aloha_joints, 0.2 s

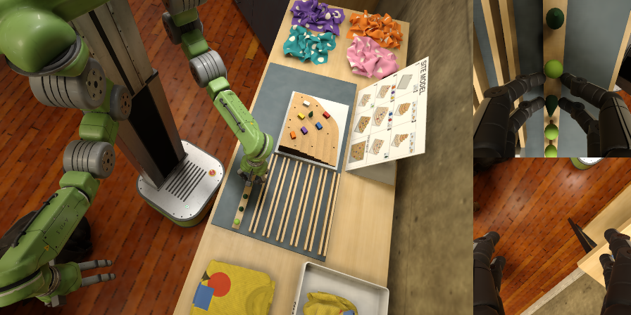R joints 62 -22 95 43 111 159 -9, 268 -550 222, 0 0 -100, 54 84 0, 126, tips 18 -74 147, 18 74 147, -18 74 147, -18 -74 147. L joints -25 -19 78 31 36 -110 76, 454 19 39, 0 -1 -100, -97 -26 0, 17, tips 19 17 146, 18 -16 147, -18 -17 147, -18 16 147. Torso joints 774. Base. Camera 608 -349 1028, -22 37 -90, 84 55 1
[-0.440, -0.337, 1.367, 0.545, 0.626, -1.914, 1.319, 0.14, 0.019, 0.017, 0.146, 0.018, -0.016, 0.147, -0.018, -0.017, 0.147, -0.018, 0.016, 0.147, 1.081, -0.382, 1.660, 0.758, 1.931, 2.766, -0.153, 1.00, 0.018, -0.074, 0.147, 0.018, 0.074, 0.147, -0.018, 0.074, 0.147, -0.018, -0.074, 0.147, 0.774, 0.000, 0.000, 0.000]

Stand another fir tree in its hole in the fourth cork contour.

[-0.440, -0.338, 1.370, 0.546, 0.627, -1.916, 1.320, 0.10, 0.019, 0.015, 0.145, 0.018, -0.012, 0.145, -0.018, -0.013, 0.145, -0.018, 0.013, 0.145, 1.081, -0.382, 1.659, 0.757, 1.931, 2.766, -0.153, 1.00, 0.018, -0.074, 0.147, 0.018, 0.074, 0.147, -0.018, 0.074, 0.147, -0.018, -0.074, 0.147, 0.774, 0.000, 0.000, 0.000]
